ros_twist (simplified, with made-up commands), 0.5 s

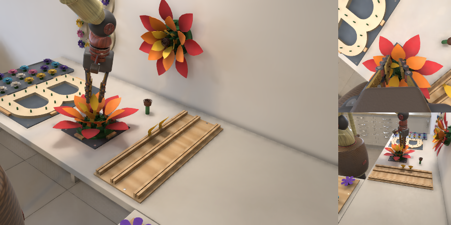R 555 169 99, -3 21 -98, 79 -59 -15, 25. Base. Camera 53 -737 647, 59 62 -51, 74 -66 6

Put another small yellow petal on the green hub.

twist: {linear: {x: 0.002, y: -0.005, z: -0.002}, angular: {x: 0.05, y: 0.00, z: -0.09}}
gripper: {position: 0.025}
cmd_vel: {linear: {x: 0.000, y: 0.000}, angular: {z: 0.000}}
